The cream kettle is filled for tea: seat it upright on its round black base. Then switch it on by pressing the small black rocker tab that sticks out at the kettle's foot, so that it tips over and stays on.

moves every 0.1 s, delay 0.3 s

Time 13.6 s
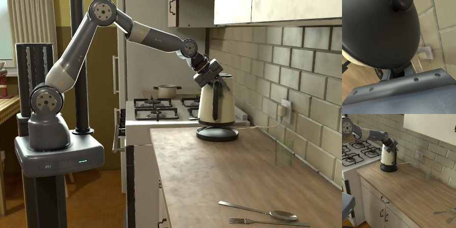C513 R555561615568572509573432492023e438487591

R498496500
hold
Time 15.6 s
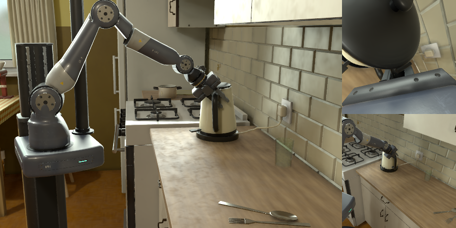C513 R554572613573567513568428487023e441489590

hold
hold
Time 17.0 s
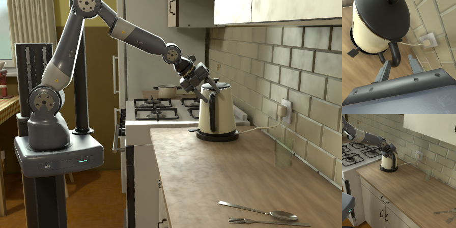C513 R541563601569571515572434480050e427480583

R472528518512507511460
R468531527512507511464
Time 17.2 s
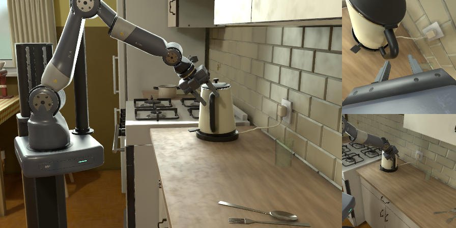C513 R539567595563575518576443470050e428481581

R470530531512507511500
R477527531512507511500
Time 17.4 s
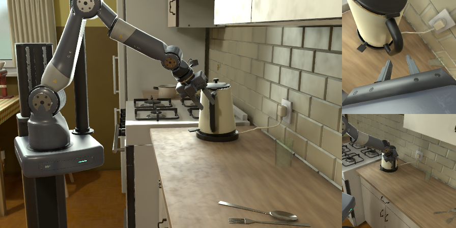C513 R533574596557579523579455459032e429481580

R485526532512507511500
R495523531511506510500
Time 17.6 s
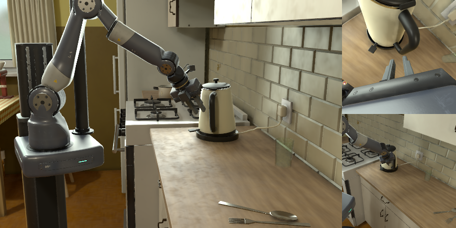C513 R526581603552581528580466451014e430481582

R502519529509505508500
R506515526508504507500
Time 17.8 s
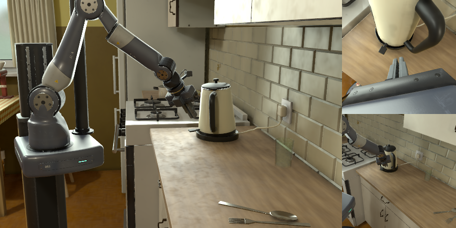C513 R523585608548582532580474446000e431482583

R506511520507503506500
R505507513504502503500
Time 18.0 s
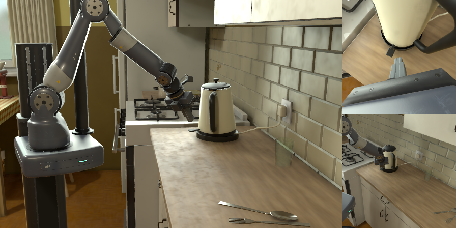C513 R522592617542583538579488439000e437486587

R502503507502501501500
R500501503501501501500
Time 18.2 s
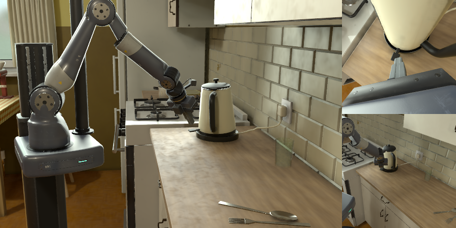C513 R523595623539583541577495437000e441489588

hold
hold
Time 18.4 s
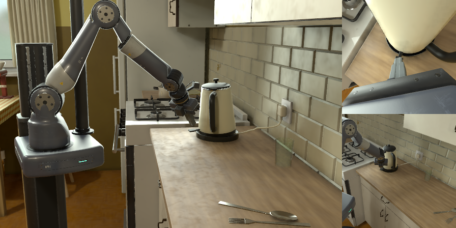C513 R524596625538582542577498436000e442490589

hold
hold
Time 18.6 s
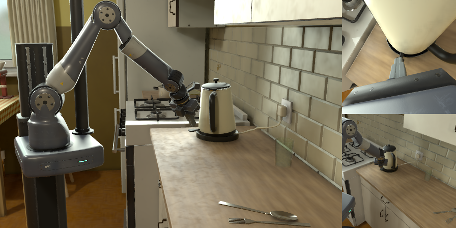C513 R524597626537582543576499435000e443490589

hold
R500499498
hold
R499500499
hold
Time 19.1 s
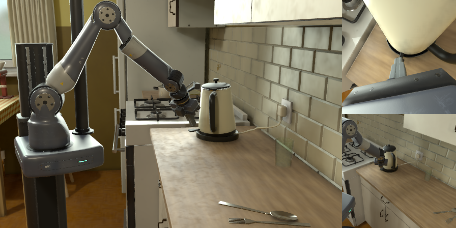C513 R524597626537582543576499435000e443490589

hold
R498501501500501500500
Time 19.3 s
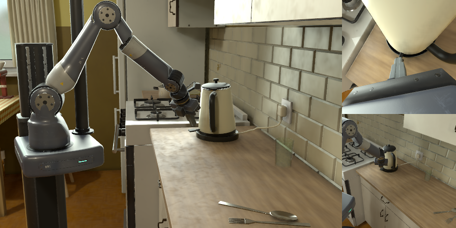C513 R525597625537582543576499435000e443490589

R498504502500503499500
R497507503500504499500
R497509502500504500500
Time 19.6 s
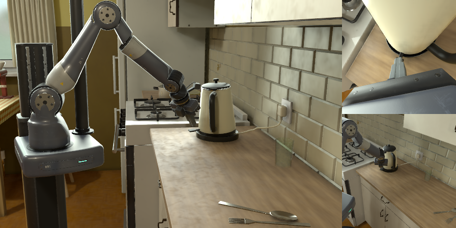C513 R525597625538582543576499435000e443490589

R498509501
R499508500
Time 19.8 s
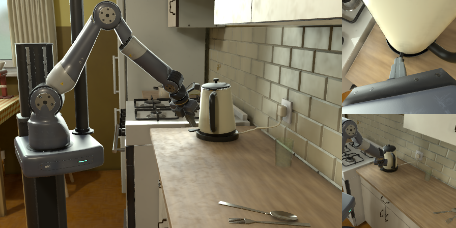C513 R524598626539582542574499433000e443490590

R499506500
R499505500
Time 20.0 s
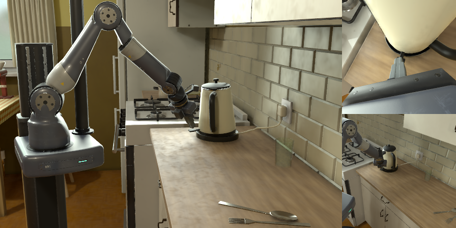C513 R524600626540582541573499431000e443491590

hold
R499500499
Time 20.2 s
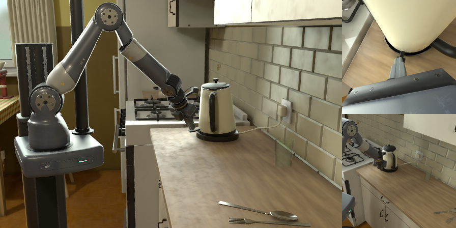C513 R524601627540582541572499431000e444491591

hold
hold
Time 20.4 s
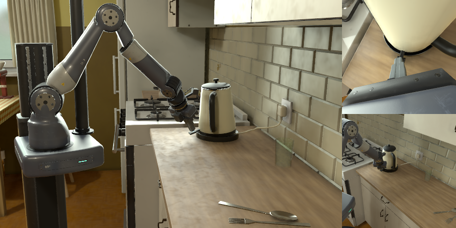C513 R524603627540582541572499431000e445492591

R499495499
R497489498
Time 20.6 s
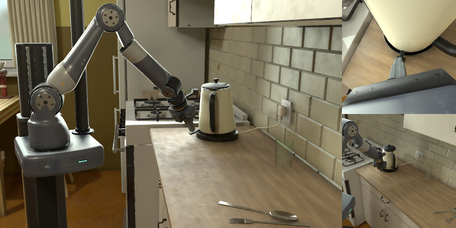C513 R524603627540582541572499431000e445492591

R494481494
R491475491501500500540
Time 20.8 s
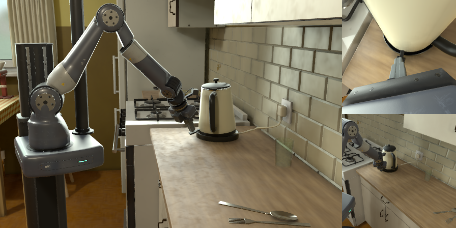C513 R524603627540582541572499431000e445492591

R487470487501500500540
R484468484500500500540
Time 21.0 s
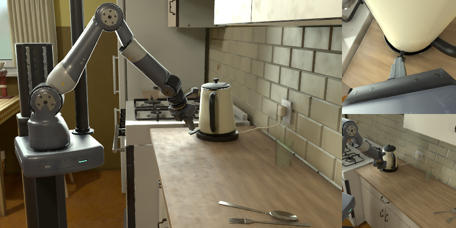C513 R523601626540582541572499431000e444491591

R482470482500500500540
R483472483500500500540
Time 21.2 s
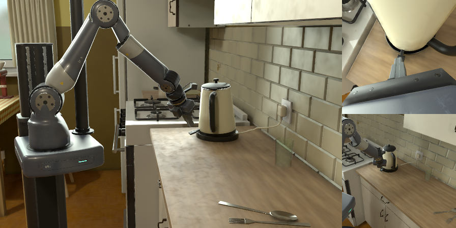C513 R521594624540582541572499431003e437486588

R487480488500500500540
R492487492500500500540
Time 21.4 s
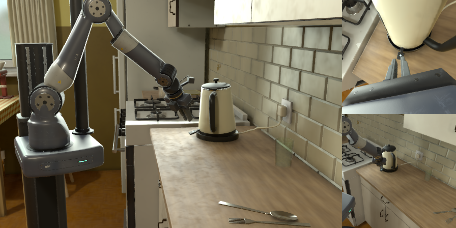C513 R518589621540582541572499431016e433484586

R496493496500500500540
R498498498500500500540
